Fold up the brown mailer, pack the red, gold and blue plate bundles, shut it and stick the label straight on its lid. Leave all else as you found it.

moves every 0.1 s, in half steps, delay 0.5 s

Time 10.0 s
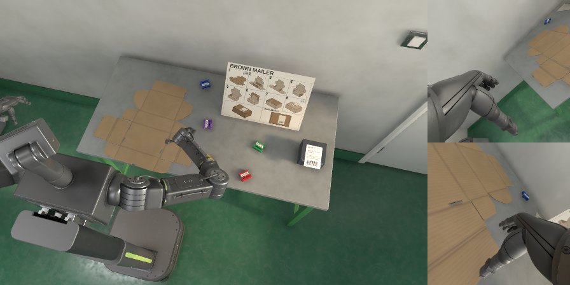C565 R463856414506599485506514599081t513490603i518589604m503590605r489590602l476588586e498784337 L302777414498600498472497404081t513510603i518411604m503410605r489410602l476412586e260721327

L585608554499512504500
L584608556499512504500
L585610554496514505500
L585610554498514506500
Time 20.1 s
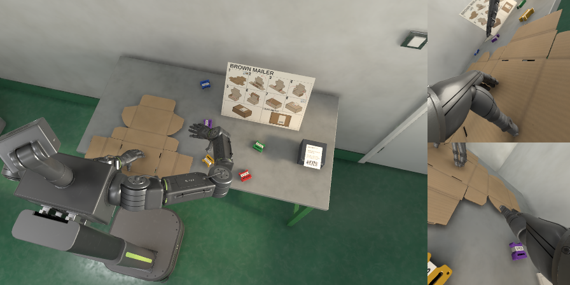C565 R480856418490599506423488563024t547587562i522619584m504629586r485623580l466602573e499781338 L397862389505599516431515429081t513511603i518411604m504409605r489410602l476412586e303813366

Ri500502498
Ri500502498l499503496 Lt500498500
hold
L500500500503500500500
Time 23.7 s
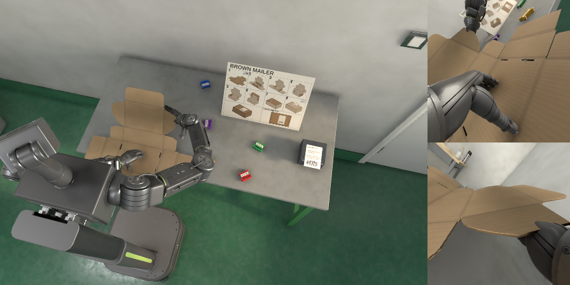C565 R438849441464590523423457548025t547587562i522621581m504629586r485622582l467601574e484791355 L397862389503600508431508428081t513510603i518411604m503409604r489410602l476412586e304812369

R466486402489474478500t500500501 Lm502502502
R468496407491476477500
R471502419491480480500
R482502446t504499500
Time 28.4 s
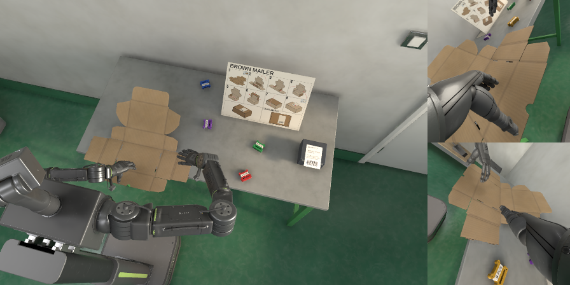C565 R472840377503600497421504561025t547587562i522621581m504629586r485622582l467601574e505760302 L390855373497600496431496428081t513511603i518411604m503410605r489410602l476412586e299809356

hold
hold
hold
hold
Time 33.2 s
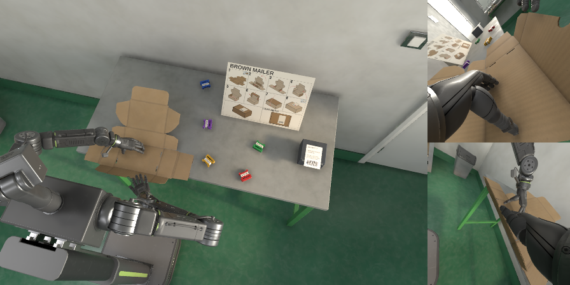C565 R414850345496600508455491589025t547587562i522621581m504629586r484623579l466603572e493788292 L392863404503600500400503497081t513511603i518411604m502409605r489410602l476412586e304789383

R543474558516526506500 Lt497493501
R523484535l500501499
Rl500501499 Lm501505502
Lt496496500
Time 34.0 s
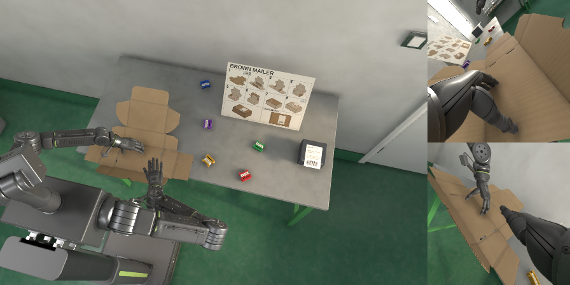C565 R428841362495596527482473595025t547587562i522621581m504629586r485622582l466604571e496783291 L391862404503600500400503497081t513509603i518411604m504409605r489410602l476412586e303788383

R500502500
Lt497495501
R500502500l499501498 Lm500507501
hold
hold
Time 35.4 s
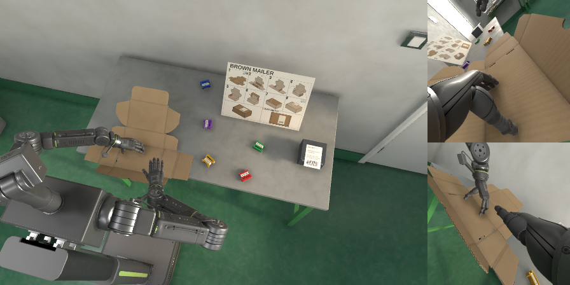C565 R428842362495596527483472595036t564565577i520610592m504618595r486616587l467604571e496783291 L392862403503600500400503497081t513510603i518411604m503410605r489410602l476412586e304789383

Rr500498501
Lm500508502
Ri500503499
hold
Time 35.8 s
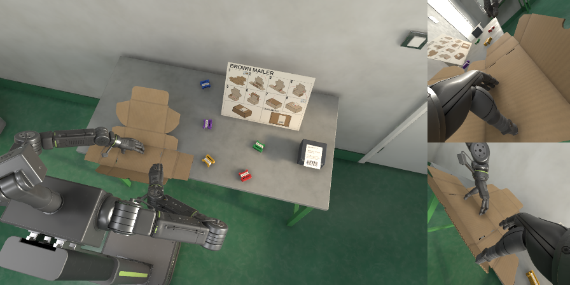C565 R428842362495596527483472595081t522497605i518590604m504591605r489595600l475592583e496783291 L392862403503600500400503497081t513510603i518411604m503410605r489410602l476412586e304789383

R500510500
R503542503498496499500 Lt498495501
R506568508 Lm501508502
R509568520
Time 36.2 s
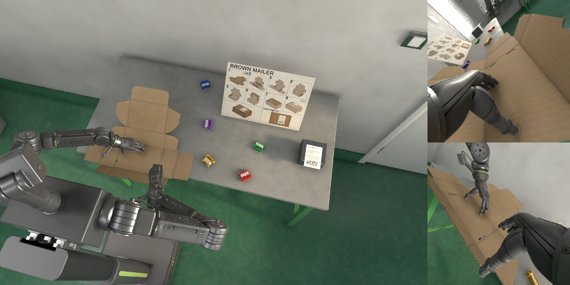C565 R428842362495596527483472595081t513490603i518586605m504590605r489590602l476588586e496783291 L392862403503600500400503497081t512510603i518411604m503410605r489410602l476412586e304789383

R514548537498498499500
R518518564494502498500
R523496586487506497500
R517484602481510498500e494508586 Lm501509502
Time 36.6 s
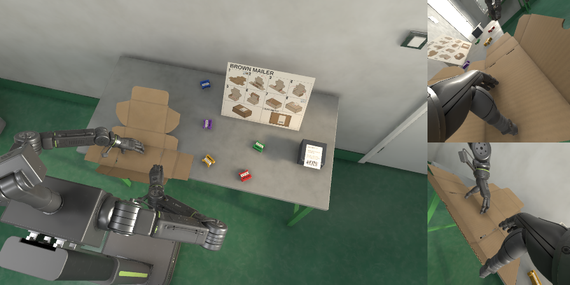C565 R428847363495596527481473594081t513490603i518588605m504590605r490590602l476588586e495785291 L392862403503600500400503497081t512510603i518411604m503410605r489410602l476412586e303789383

R502480605477510497500e487512601
R473484596477508497500t501509503e473522605
R444490578477504497500t503513506
R417502551478502498500t507514506 Lt500496501m502506501
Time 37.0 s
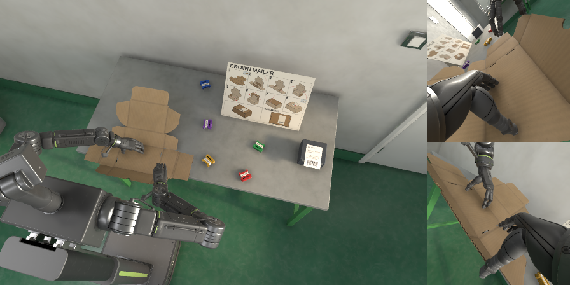C565 R431852369495597525481475595081t513488603i518588605m504590605r490590602l476588586e494788293 L392862403503600500400503497081t512510603i518411604m503410605r489410602l476412586e303789383

R406508523480502496500t505510504 Lt500496501m502505501
R409520498484500497500t504507502
R420530481488500498500 Lt500496500m501504501
R435538475t503501501
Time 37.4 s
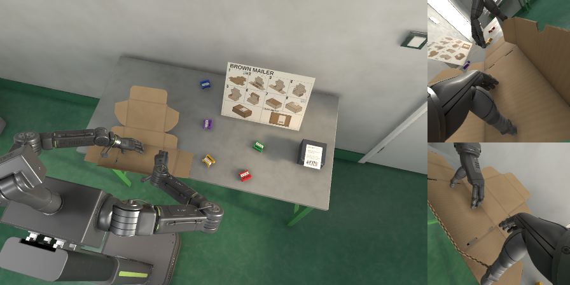C565 R431849384498599513485487598081t508484601i518588605m504590605r490590602l476588586e492789307 L392862403504600501400504497081t511510603i518411604m503413606r489410602l476412586e303789383

R448540475t502499500 Lm501504501
R466528482t502498500 Lm501504501
R483516489t501497499 Lm501504501
R494506495t501496499
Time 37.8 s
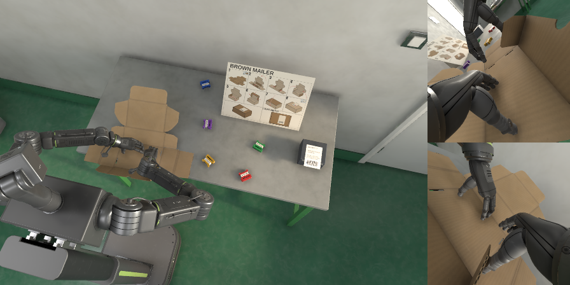C565 R415852387500600501486499599081t513495605i518588605m504590605r490590602l476588586e481798321 L392862404504600500400504497081t512510603i518411604m504412605r489410602l476412586e303788383

Rt501496499 Lm501503502
Rt501496499 Lt500497501
Rt500496499 Lm500503502
hold
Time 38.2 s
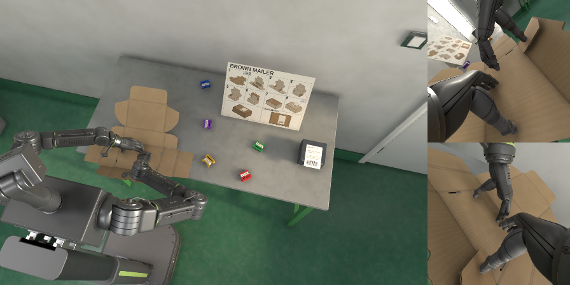C565 R409857384500600500486500599081t514494605i518588605m504590605r490590602l476588586e476802321 L391862404503600500400503497081t512509602i518411604m504411605r489410602l476412586e303788383

R516486500t500497499 Lt501497501
R543460501t500498499e541466497 Lm500502501
R577442501501498498500
R605446495500494500500t499499500
R621464501500492500500t499501500 Lm500501500
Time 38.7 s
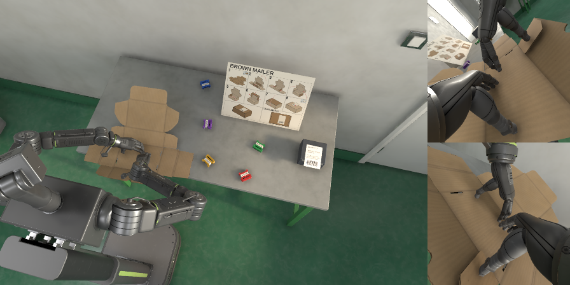C565 R409857383500600500486500599081t514491604i518588605m504590605r490590602l476588586e476803321 L391862404504600500400504497081t512509602i518411604m504411606r489410602l476412586e303788383

R625486518500492500500
R626500539503492500500t500502501 Lt502497500
R626508552503494500500 Lm501500501
R627512560504494501500
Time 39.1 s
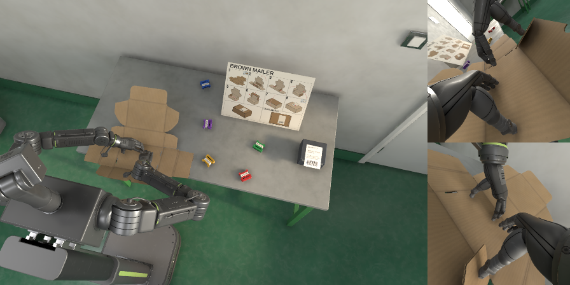C565 R416851384500600500486500599081t514488603i518588605m504590605r490590602l476588586e484796318 L391862404504600500400504497081t512509603i518411604m503412606r489410602l476412586e303789383

R625512562504496501500
R613516567504496501500e513466521
R586524578e496486543 Lt502498501m500500501
R554530586e480504562
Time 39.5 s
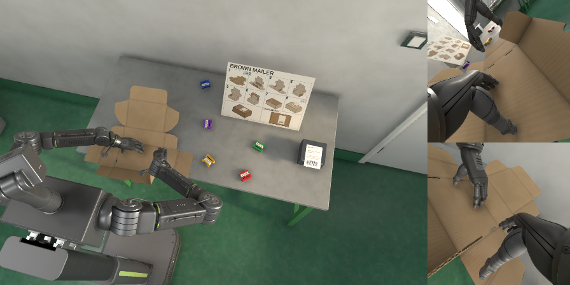C565 R435849387500600501481499598081t513489603i518588605m504590605r490590602l476588586e494785314 L392862404503600500400503497081t512509602i518411604m503411605r489410602l476412586e303788383

R523534589e467518571
R491530578e461526566
R456522554e460530552
R438506516503500500500e474526522
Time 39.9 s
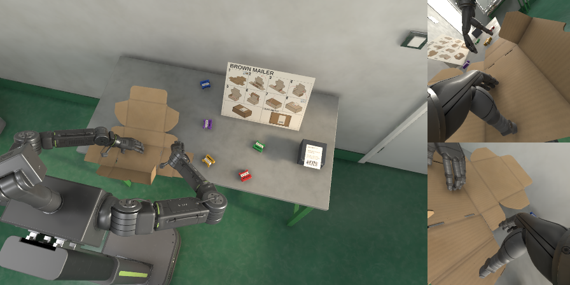C565 R454852397499600502478498597081t513489603i518588605m504590605r490590602l476588586e496779316 L391862404503600500400503497081t512509602i518411604m504411605r489410602l476412586e303788383

R445486466504498498500 Lm500498500
R461470424504492498500
R469466402501480498500 Lt502498500m499498500
R462470404497466500500
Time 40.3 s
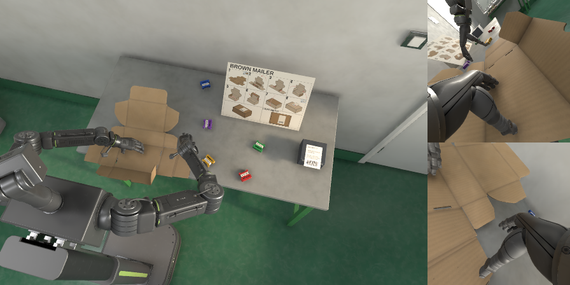C565 R458856409499600503478497597081t513489603i518588605m504590605r490590602l476588586e493781324 L392862404504600500400504497081t512509602i518411604m504412605r489410602l476412586e303789383

R450478428493456499500i505495502 Lt503497501
R436486458491454498500i506494503 Lt503497501m498497501
R422494491490456497500i507494503 Lm498497501
R422498519493466496500
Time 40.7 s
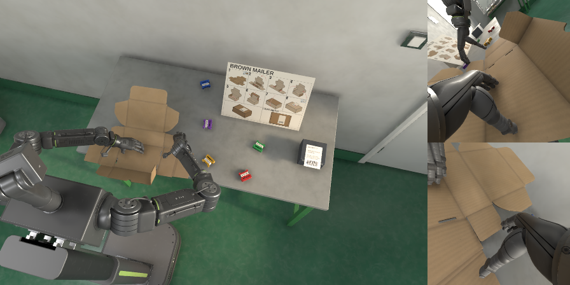C565 R450854406500600505476495597081t513489603i514593602m504590605r490590602l476588586e493783321 L391862404503600500400503498081t513509603i518411604m505412605r489410602l476412586e303788383

R425514537496478499500 Lm497496500
R434532542i502501500
R447548536i502503499
R461548525i501503499
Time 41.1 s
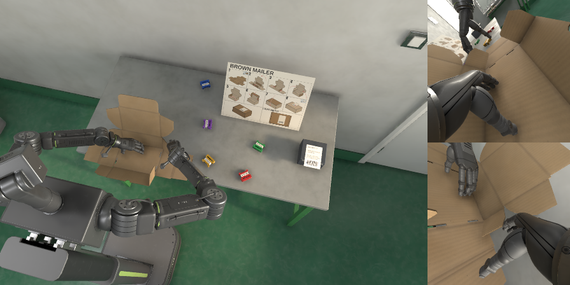C565 R445851396499600503459497591081t513489603i517588605m503590605r490590602l476588586e496779318 L392862403503600500400503498081t512510602i518411604m504412605r489410602l476412586e303788383

R477536512i500503499
Ri498503499 Lm499500501
Ri498502499
hold
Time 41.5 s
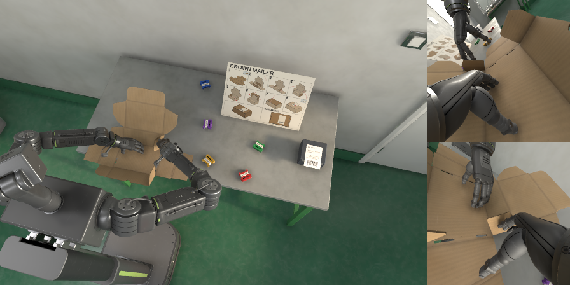C565 R432853401500600500446500584081t513489603i519586606m504590605r490590602l476588586e489783329 L391862403503600500400503498081t513510603i518411604m503409605r489410602l476412586e303788383

Lm500501501
hold
Lm500502500
R507486501
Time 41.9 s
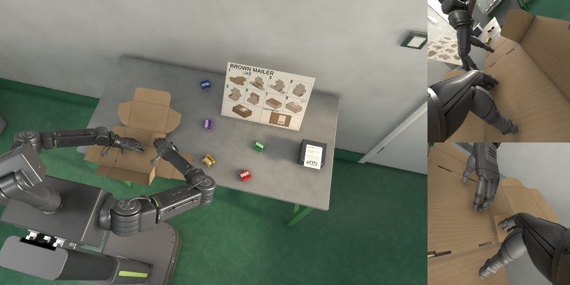C565 R428858403500600500446500584081t513489603i519588605m503589605r490590602l476588586e486786331 L391862404503600500400503498081t513509603i518411604m503408605r489410602l476412586e304788383

R527460502
R551440501e539448490 Lm500503501
R576438495
R580446488 Lt501497500
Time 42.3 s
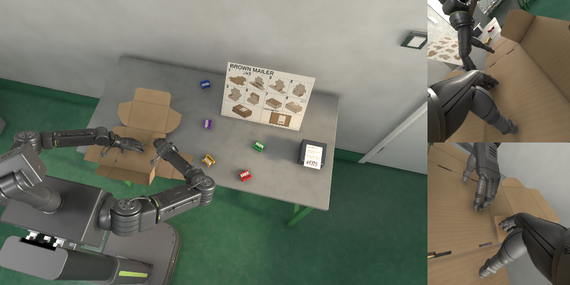C565 R428859403500600500446500584081t513489603i518589604m503589605r490590602l476588586e486786331 L391862404503600500400503498081t513510603i518411604m503408605r489410602l476412586e303788383

R569452482 Lt501497501m500504502
R549446475
R527430468 Lm500505502
R499426460500494500500 L497492495
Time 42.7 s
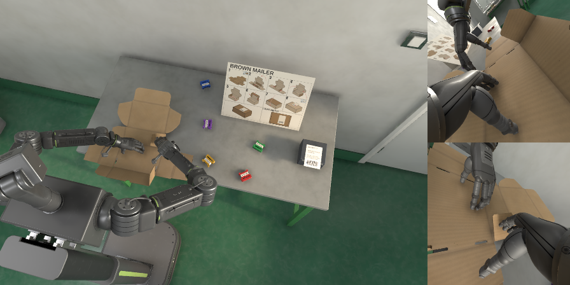C565 R433853403500600501446500584081t513489603i518589604m504590605r490590602l476588586e491780330 L392862404503600500400503498081t514510603i518411604m503409605r489410602l476412586e304788383

R466440456503480503500 L497448497499498502500
R438464459505466504500 L494408498500492500500t500497500
R416480467505456504500 L484378494503484497500t499501500m500500499
R402494481503452503500 L469388487502474494500t499503500m500498499
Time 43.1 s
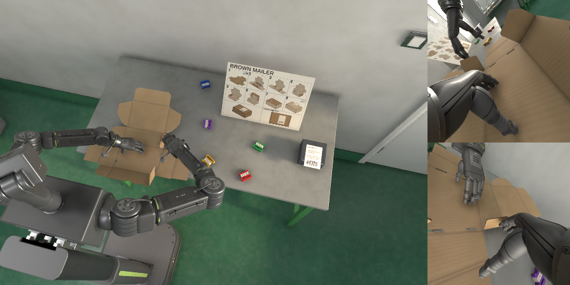C565 R443844400500600501446500584081t513489603i518589604m504590605r490590602l476588586e497773324 L392862404503600500400503498081t513510602i518411604m503409605r489410602l476412586e303789383

R388506504500452503500 L452418479504466493500m500497499
R383520523500454500500e445528595 L438448475505458488500
R381532537498456499500e429532605 L432468473506454487500
R396548539498464499500e425534594 L429478470506452487500
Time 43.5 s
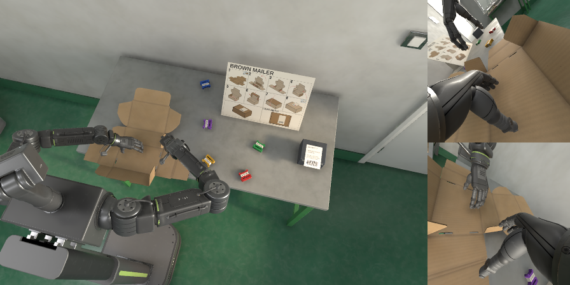C565 R439836394499600502437498577081t513489603i518589604m504590605r490590602l476588586e499770321 L391854404503600500400503495081t514507603i518411604m503413607r489410602l476412586e299785383

R423566530500474500500e433538569 L429482467507452488500
R454580519500484500500 L429484467507452488500
R478586508 L430484466507450488500
R492586501 L431486467507450488500
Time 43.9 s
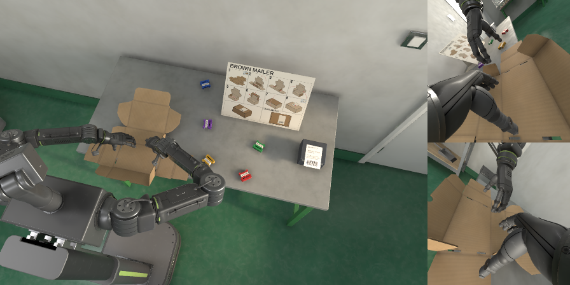C565 R421837395497600502419497558081t513489603i518589604m504590605r490590602l476588586e492774334 L384841401507600503403508477081t513510603i518411604m503411605r489410602l476412586e286783377

R498580499 L430488466507452488500
R500570497 L432494460507452488500
R501556498 L435504450507452488500
R501540498 L449524433506458489500e472506427
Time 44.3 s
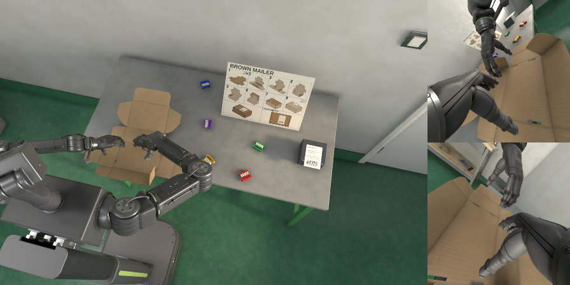C565 R410846400498600501412498547081t513489603i518589604m504590605r490590602l476588586e484778342 L374839397512599509411514456081t513510603i518411604m503410605r489410602l476412586e277784367

R500524497 L470550413505470491500
L490560414504482495500
L501546439
hold
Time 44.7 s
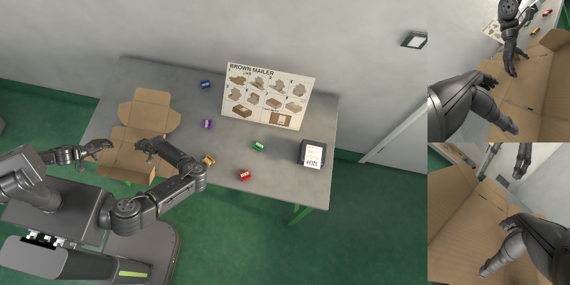C565 R409859400498600501411498545081t513489603i518589604m504590605r490590602l476588586e479785343 L364837392515598516427522435081t513510603i518411604m503410605r489410602l476412586e268783355

hold
Rt500502501
Rm499500501
hold
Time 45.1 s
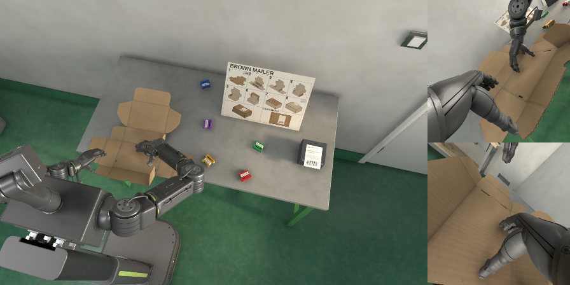C565 R409863400497600502411497545081t513489603i518589604m503590605r490590602l476588586e477787343 L357844379517596522443528423081t513510603i518411604m503410605r489410602l476412586e265787341

hold
hold
Rt500503501 L502500501
L502500504
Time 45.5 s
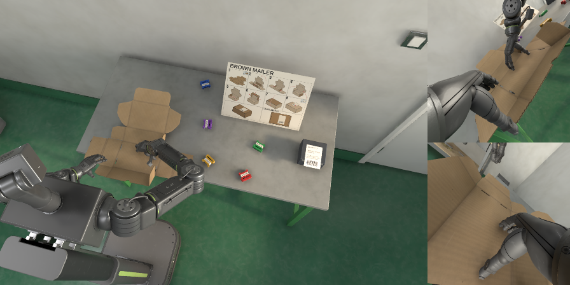C565 R409863400497600502411497545081t513488603i518589604m504589605r490590602l476588586e477787343 L358846377516596522444528422081t513510603i518411604m503410605r489410602l476412586e265788340

hold
L502500501
Rt500504501m499501502
hold
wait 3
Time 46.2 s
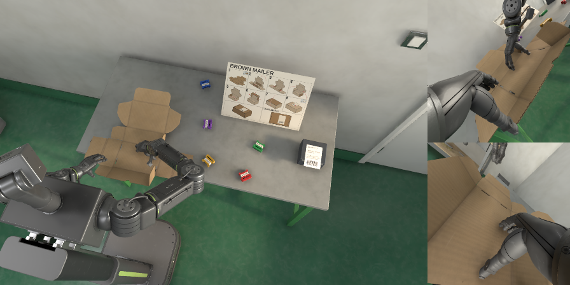C565 R409863400497600502411497545081t513488603i518589604m503590605r490590602l476588586e477787343 L358846377516596522443528422081t513510603i518411604m503410605r489410602l476412586e265788340

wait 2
Rm499500500
hold
Rt500504501
hold
Rt501505501 L498516499
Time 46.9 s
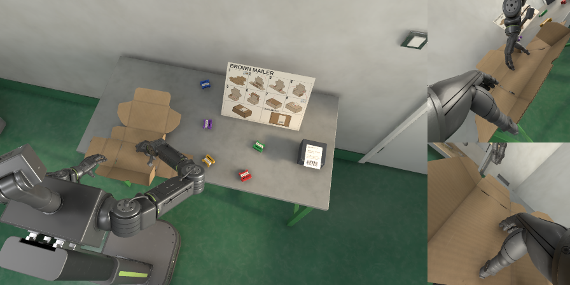C565 R409863400497600502411496545081t512489603i518589604m503590606r490590602l476588586e477787343 L358846377516596522443528422081t513510603i518411604m503410605r489410602l476412586e266788340

Rt501506501 L494544498
L496554505
Rt501506502 L500548518
Rt501507502 L506524543496498502500
L511498571493494505500
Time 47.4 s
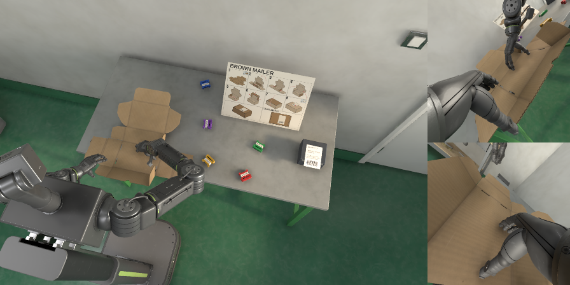C565 R409863400497600502411496545081t512489603i518589604m503590605r490590602l476588586e477787343 L358846377516596522443528422081t513510603i518411604m503410605r489410602l476412586e266788340

Rt501506501 L521480595488492508500e529506568
Rt501505501m499499501 L532474606484490510500t499499500e541508583
Rt501504500 L548476599481492513500t500495502
Rm502498501 L567480576481494513500t501491503
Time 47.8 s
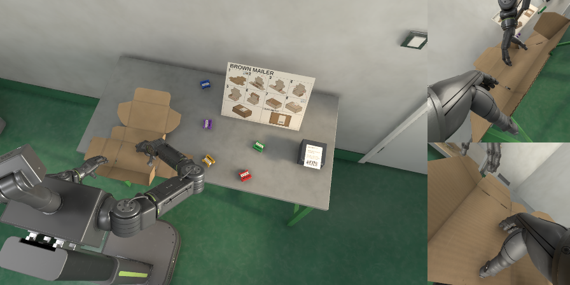C565 R409863400497600502411497545081t513489603i518589604m503590605r490590602l476588586e477787343 L358854379516596522444527422081t513510603i518411604m503410605r489410602l476412586e268791340

L587492543481496513500t504490504
Rm503498501 L600502507480498512500t509488505
Rm503498501 L596510478483498512500t506491503
Rt501504501m503497501 L582522456487500510500t505494502
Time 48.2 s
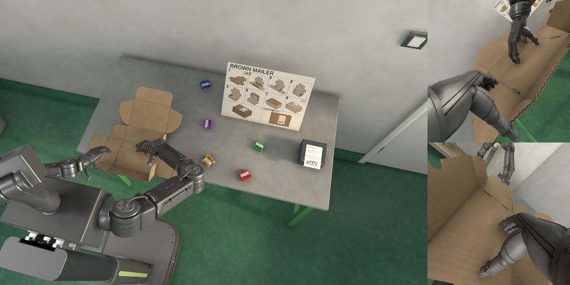C565 R409863401498600502411497546081t512490603i518589604m501591605r489590602l476588586e477787343 L360851392511598516446520418081t510517600i518411604m503410605r489410602l476412586e271792347

L563534448492500506500
Rt500504501 L549542450
L531538459t503500500e531526487
Rm503496501 L519524474t502501500
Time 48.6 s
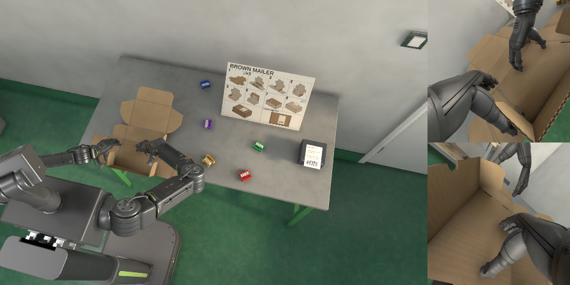C565 R409863401498600502411497546081t513490602i518589604m502591605r490590602l476588586e477787343 L373850398504600505447506416081t512509603i518411604m503410605r489410602l476412586e283798359

Lt501503499
Rt500504501m502496502
Lt501503499
Rt499504501 Lt501503499
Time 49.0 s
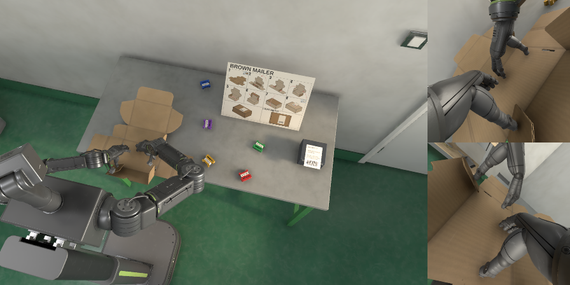C565 R409863401498600502411497546081t514490602i518589604m503591605r490590602l476588586e477787343 L383855391500600500447500415081t514505605i518411604m503410605r489410602l476412586e295805359

hold
Rm501496501 Lt500503499
L481482508t500502499
L454454522
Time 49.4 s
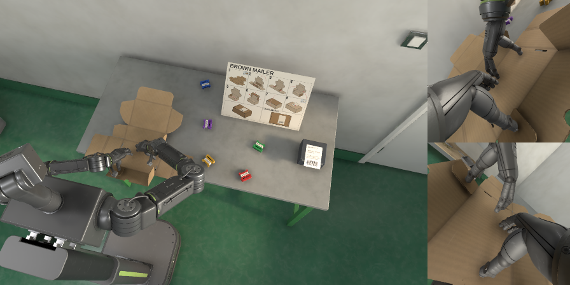C565 R409863401498600502411497546081t513490602i518589604m504590605r490590602l476588586e477787343 L384857389500600500447500415081t514507604i518411604m503410605r489410602l476412586e297807358

Rm501496501 L422442535500504500500t500501499
L400448540500506500500t501500500
Rm501495501 L393470555501508498500t499500500
L397492576501508498500t499500501
L404508595501506498500
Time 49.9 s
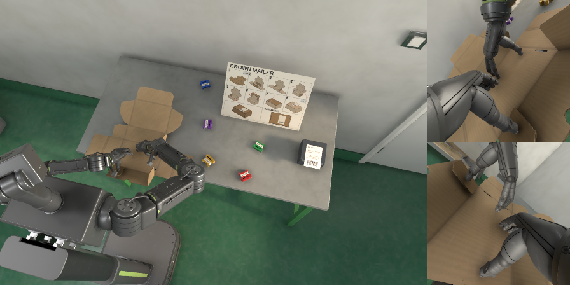C565 R409863401497600502411497546081t513490603i518589604m504590605r490590602l476588586e477787343 L382855390500600500447500415081t514509603i518411604m503410605r489410602l476412586e294806359

L411516605503506497500t499501500e458438517
L414520611
Rm501495502 L416520612504504498500
L433522610504504498500
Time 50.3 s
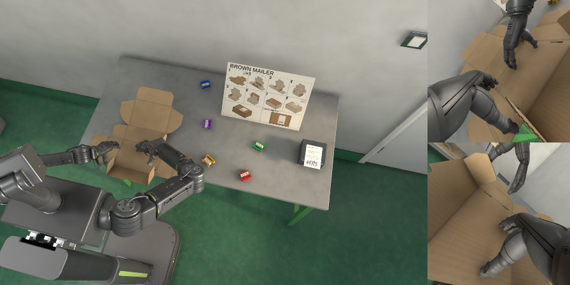C565 R409863401498600502411497546081t513490603i518589604m503590605r490590602l476588586e477787343 L366849398501600500444501417081t513510603i518411604m503410605r489410602l476412586e280794360

L460528609
L494534601
L520536592
L547530562
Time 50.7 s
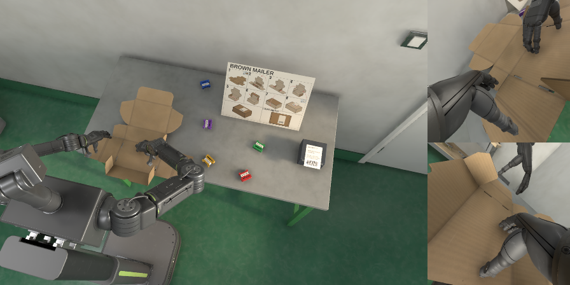C565 R409863401498600502411497546081t513490603i518589604m503590605r490590602l476588586e477787343 L354851413502600501441502419081t513511603i518411604m503410605r489410602l476412586e275787362

L568520525
L559500481503500500500
L530478447
L501464423503506500500
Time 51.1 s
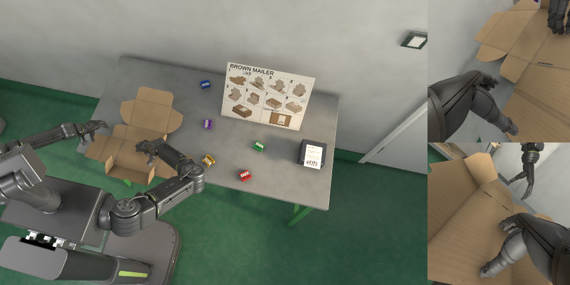C565 R409863401497600502411497546081t513490603i518589604m503590605r490590602l476588586e477787343 L348856430503600502440503420081t513511603i518411604m503410605r489410602l476412586e277785367

L487462406501514498500
L489466403497524500500i503504502e443462474
Rm499497501 L500474409496534502500i506507503m501500500
L517480426493540505500i506508504
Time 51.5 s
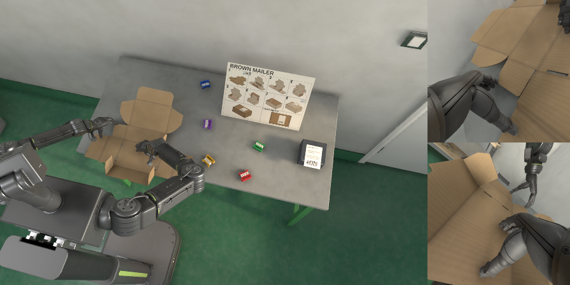C565 R409863401497600502411497546081t513490603i518589604m504590605r490590602l476588586e477787343 L356859433502600503440504420081t513511603i517411604m503410605r489410602l476412586e286789371

Rm498498501 L538488441492544506500i508509504
Rt501504501 L558490467495540506500i505506502
Rm498499501 L571494489496532505500
L577508504497520503500i501501500
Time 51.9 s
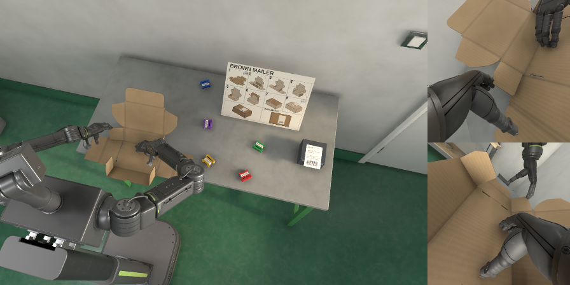C565 R408863400497600502411496545081t512490603i518589604m505588605r490590602l476588586e477787343 L355851419504600504433506426081t513511603i512406601m502410605r489410602l476412586e276785365

Rt501504501m497499501 L572522510
L564538511i500498499
Rt502504501m497500501 L551550508
Rm497500501 L534546502i499499500
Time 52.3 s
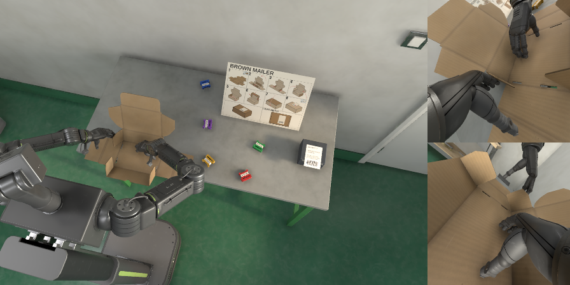C565 R409863400497600502411497545081t512490603i518589604m505588605r490590602l476588586e477787343 L362850412501600501419501442081t513511603i520416605m503410605r489410602l476412586e278784369

L520530501i498498500
Rm496500501 Li498498500
Li499497499
hold
